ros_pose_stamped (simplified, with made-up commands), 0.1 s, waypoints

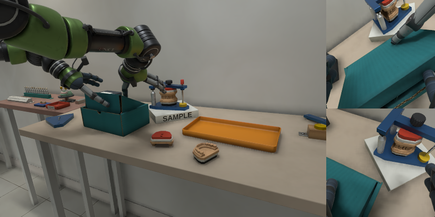R 654 -151 130, 68 22 -70, 45 -88 16, 126, tips 0 -76 145, 12 74 147, -12 74 146. L 564 -22 139, 79 -21 -58, -50 -77 -40, 126, tips 0 74 146, 12 -74 146, -12 -74 147. Base. Camera 62 -630 287, 80 53 -29, 54 -84 -6
right_pose: {position: {x: 0.6537, y: -0.1514, z: 0.1298}, orientation: {x: -0.889, y: -0.245, z: -0.387, w: 0.017}}
right_gripper: {position: 0.1261}
right_thumb: {thumb_x: 0.0000, thumb_y: -0.0756, thumb_z: 0.1455}
right_index: {index_x: 0.0115, index_y: 0.0738, index_z: 0.1467}
right_middle: {middle_x: -0.0115, middle_y: 0.0743, middle_z: 0.1464}
left_pose: {position: {x: 0.5640, y: -0.0223, z: 0.1388}, orientation: {x: -0.823, y: 0.334, z: -0.455, w: 0.059}}
left_gripper: {position: 0.1261}
left_thumb: {thumb_x: 0.0000, thumb_y: 0.0740, thumb_z: 0.1460}
left_index: {index_x: 0.0115, index_y: -0.0740, index_z: 0.1461}
left_middle: {middle_x: -0.0115, middle_y: -0.0740, middle_z: 0.1466}
base: {forward: 0.0000, left: 0.0000, turn_left: 0.000}

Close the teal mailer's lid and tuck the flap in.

right_pose: {position: {x: 0.6490, y: -0.1502, z: 0.1141}, orientation: {x: -0.870, y: -0.271, z: -0.412, w: 0.019}}
right_thumb: {thumb_x: 0.0000, thumb_y: -0.0774, thumb_z: 0.1446}
right_index: {index_x: 0.0115, index_y: 0.0731, index_z: 0.1467}
right_middle: {middle_x: -0.0115, middle_y: 0.0742, middle_z: 0.1464}
left_pose: {position: {x: 0.5163, y: -0.0222, z: 0.1458}, orientation: {x: -0.821, y: 0.336, z: -0.457, w: 0.059}}
left_gripper: {position: 0.1254}
left_thumb: {thumb_x: 0.0000, thumb_y: 0.0737, thumb_z: 0.1460}
left_index: {index_x: 0.0115, index_y: -0.0739, index_z: 0.1462}
left_middle: {middle_x: -0.0115, middle_y: -0.0735, middle_z: 0.1468}
base: {forward: 0.0003, left: -0.0006, turn_left: 0.000}
